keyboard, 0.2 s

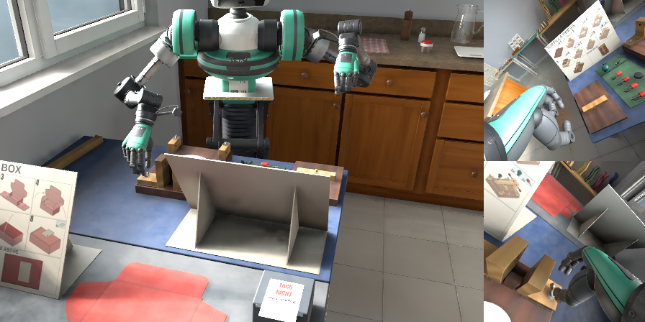R -308 694 1276, -2 100 -3, -28 -3 -96, 33, tips 15 18 124, 24 65 126, 6 66 125, -10 40 66, -21 39 59. L 316 503 1431, 0 100 0, 22 0 97, 15, tips 18 -26 107, 17 -68 108, 6 -43 74, -10 -40 66, -21 -40 59. Base. Camera 1542, 0 46 89, 100 0 0

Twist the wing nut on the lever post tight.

R> w4 k2 q17 x10 thumb 0 6 0 index 0 -2 0 middle 0 -2 0
